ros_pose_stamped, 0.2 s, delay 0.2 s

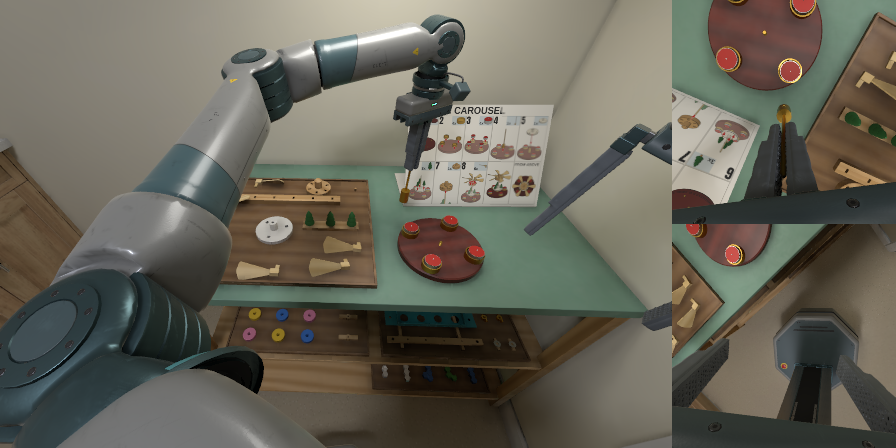R 454 -45 310, -10 25 -96, -20 -95 -22, 128. L 698 294 202, 0 1 -100, -95 30 0, 6. Base. Head 40 43. Camera 120 54 556, 56 47 -68, 64 -77 0
right_pose: {position: {x: 0.4537, y: -0.0447, z: 0.3098}, orientation: {x: -0.986, y: 0.093, z: 0.063, w: 0.119}}
right_gripper: {position: 0.1280}
left_pose: {position: {x: 0.6981, y: 0.2943, z: 0.2017}, orientation: {x: -0.592, y: 0.806, z: 0.002, w: 0.003}}
left_gripper: {position: 0.0056}
base: {forward: 0.0000, left: 0.0000, turn_left: 0.000}
head: {pan: 0.698, tilt: 0.749}

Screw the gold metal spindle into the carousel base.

right_pose: {position: {x: 0.4536, y: -0.0452, z: 0.3099}, orientation: {x: -0.986, y: 0.093, z: 0.063, w: 0.119}}
left_pose: {position: {x: 0.6773, y: 0.1882, z: 0.1794}, orientation: {x: -0.766, y: 0.643, z: 0.000, w: -0.002}}
left_gripper: {position: 0.0003}
